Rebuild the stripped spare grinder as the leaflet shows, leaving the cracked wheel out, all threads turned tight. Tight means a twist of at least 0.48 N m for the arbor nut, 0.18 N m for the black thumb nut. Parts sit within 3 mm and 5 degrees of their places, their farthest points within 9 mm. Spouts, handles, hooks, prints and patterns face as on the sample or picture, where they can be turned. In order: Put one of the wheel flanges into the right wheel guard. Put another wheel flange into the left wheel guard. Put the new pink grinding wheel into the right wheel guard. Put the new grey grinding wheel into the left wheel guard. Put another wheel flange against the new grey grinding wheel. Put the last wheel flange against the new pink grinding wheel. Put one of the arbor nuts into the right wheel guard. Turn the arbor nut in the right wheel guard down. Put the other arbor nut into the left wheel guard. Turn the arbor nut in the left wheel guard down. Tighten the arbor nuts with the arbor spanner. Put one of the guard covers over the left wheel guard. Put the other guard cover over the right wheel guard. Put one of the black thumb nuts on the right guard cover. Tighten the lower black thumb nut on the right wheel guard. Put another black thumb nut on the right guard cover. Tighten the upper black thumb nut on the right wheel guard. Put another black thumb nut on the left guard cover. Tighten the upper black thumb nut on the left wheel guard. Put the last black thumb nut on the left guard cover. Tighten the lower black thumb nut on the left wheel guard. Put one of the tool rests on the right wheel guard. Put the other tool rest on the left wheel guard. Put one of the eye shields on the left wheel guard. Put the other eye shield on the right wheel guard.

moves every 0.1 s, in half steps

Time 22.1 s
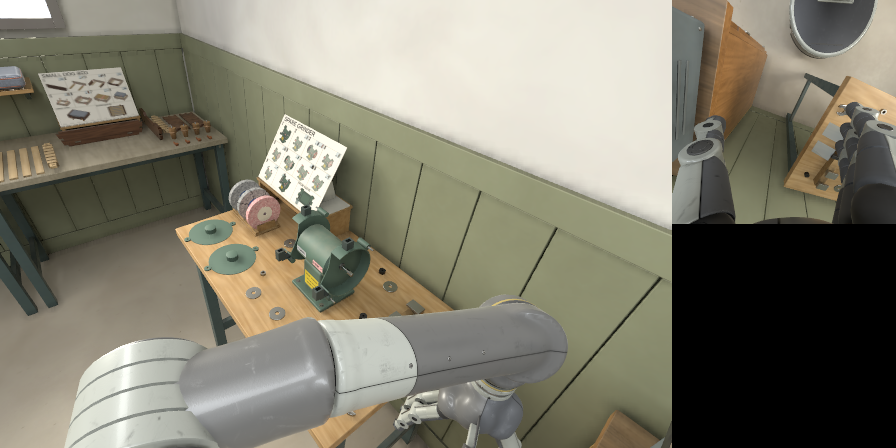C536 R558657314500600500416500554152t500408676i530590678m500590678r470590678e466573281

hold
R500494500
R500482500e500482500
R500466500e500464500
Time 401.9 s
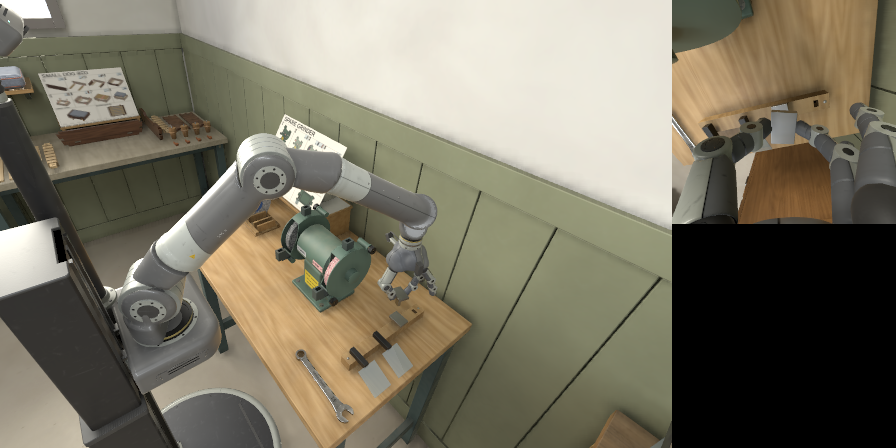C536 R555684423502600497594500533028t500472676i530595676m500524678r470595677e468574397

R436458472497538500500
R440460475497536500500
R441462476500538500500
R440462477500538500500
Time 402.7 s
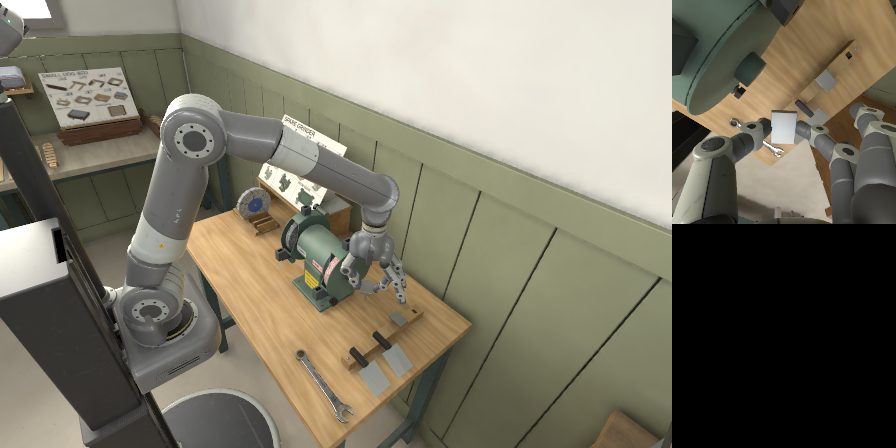C536 R528667412502600496597497476028t500472676i530595676m500524678r470594677e440557393

R435468491502536501500
R435470498502536501500
R432472506502536501500
R428478515502536501500
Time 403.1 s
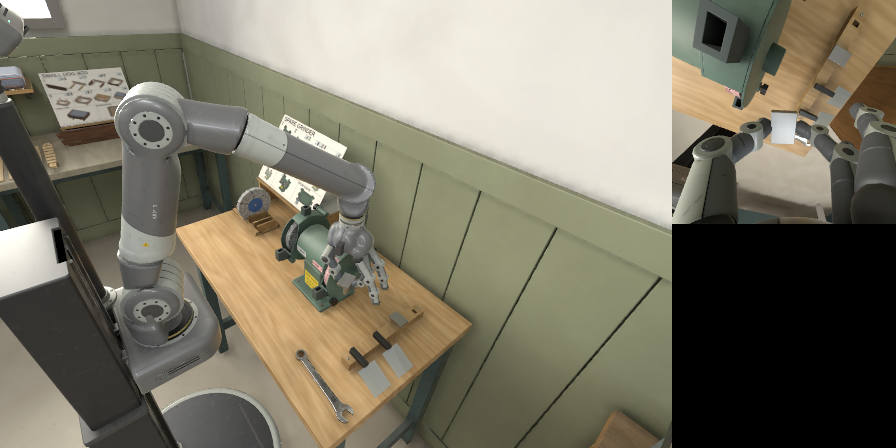C536 R514661412501600497586497450028t500472676i530595676m500524678r470594677e426552389

R427488524502536501500
R434508534503536502500
R444528541504534501500
R465540536504528501500
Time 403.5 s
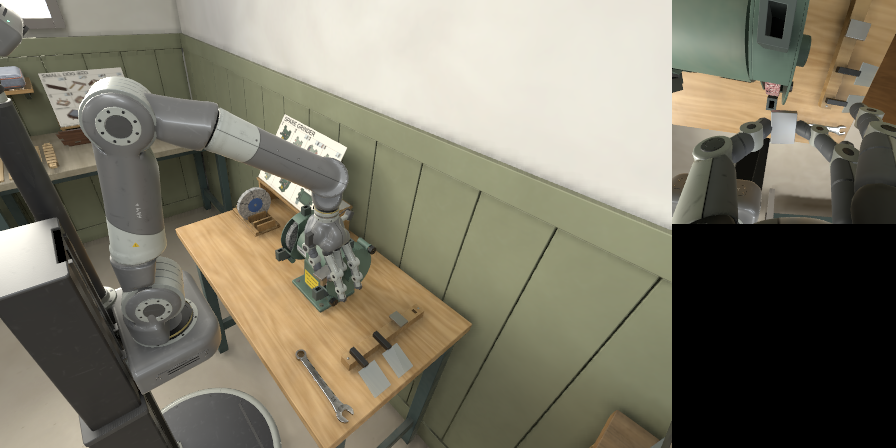C536 R499662419501600499569499428028t500472676i530595676m500524678r470594677e416551387

R483540527503520502500
R495526514502510501500
hold
R498498499500500500500
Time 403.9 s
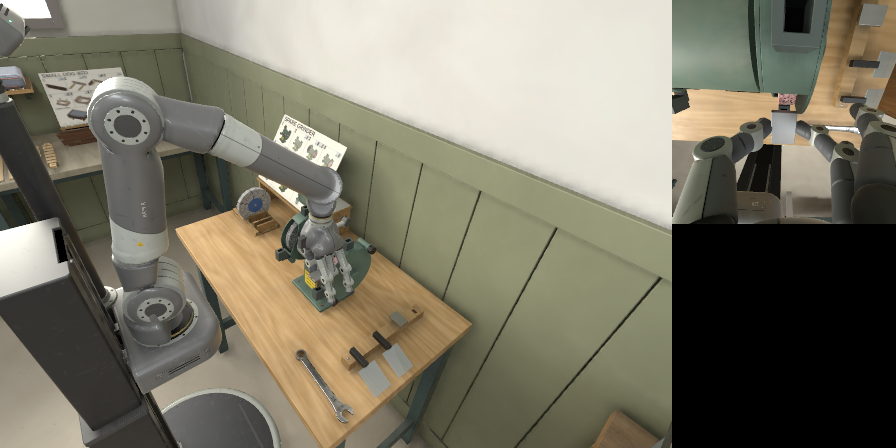C536 R496668423500600500562500422028t500472676i530595676m500524678r470594677e417551388

hold
hold
hold
hold
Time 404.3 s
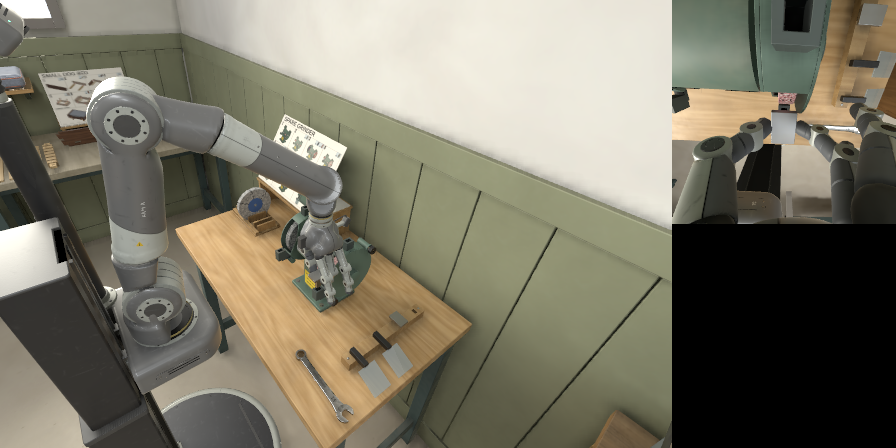C536 R496668423500600500562500422028t500472676i530595676m500524678r470594677e418551388

R501500498
R501504498
R501510498
R500512500
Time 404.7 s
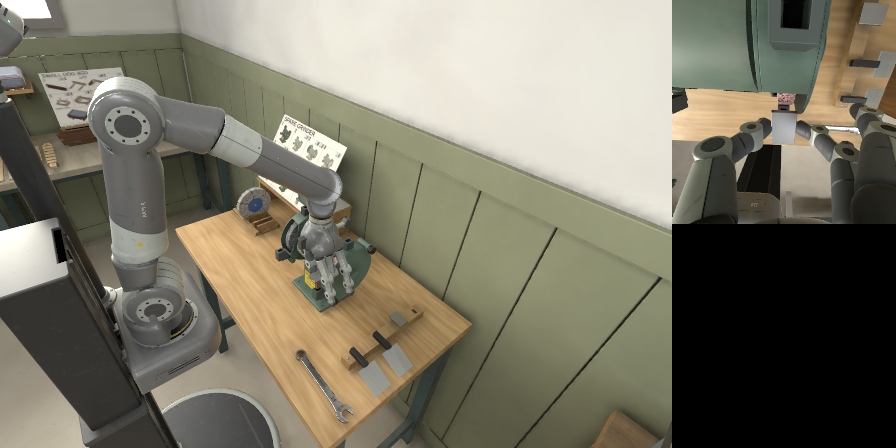C536 R497669422500600500562500422028t500472676i530595676m500524678r470594677e418551388

R500510500
R500508500
R500508500
R500510500
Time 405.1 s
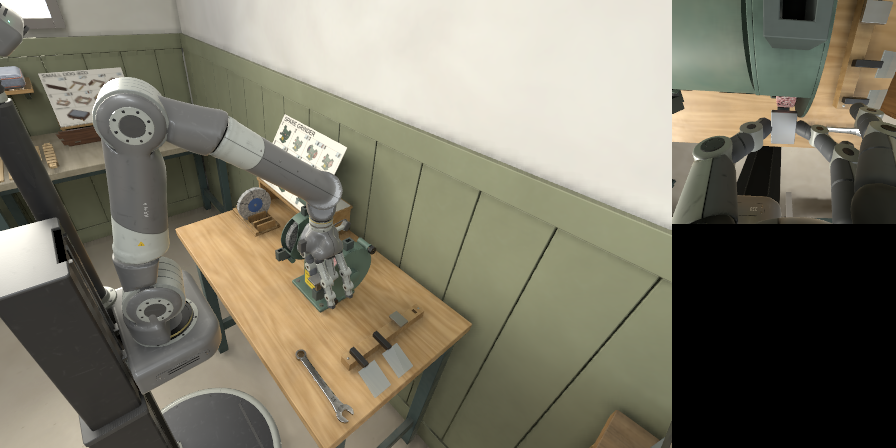C536 R497672422500600500562500422028t500472676i530595676m500524678r470594677e419551389

hold
hold
hold
R500512500
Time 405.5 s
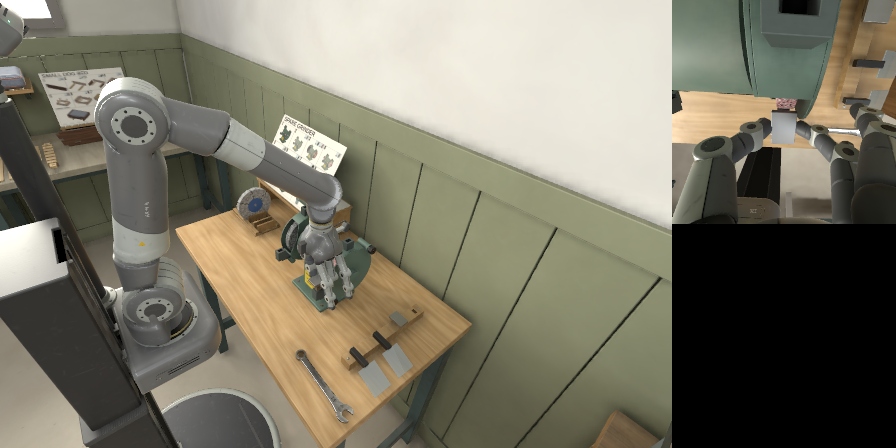C536 R497673422500600500562500422028t500472676i530595676m500524678r470594677e420551389

R500522500
R500524500
R500520500
R498512499
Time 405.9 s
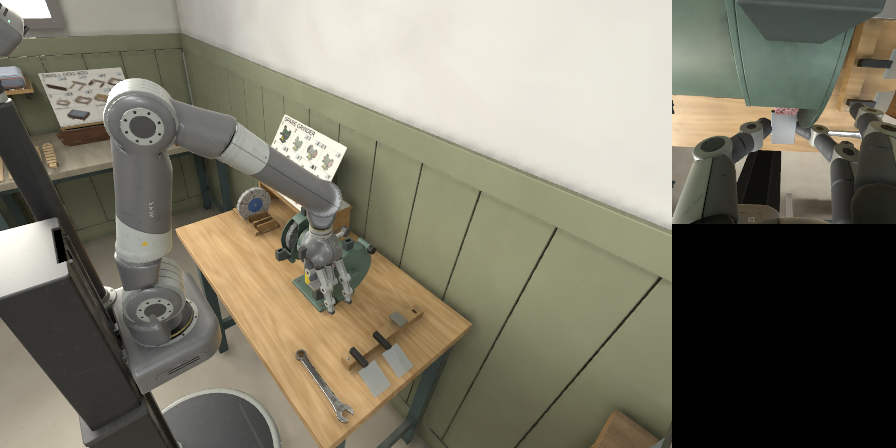C536 R497678422500600500562500422028t500472676i530595676m500524678r470594677e423552390

hold
hold
hold
Rt500510497m500486495
R500500500t500503499m500495499
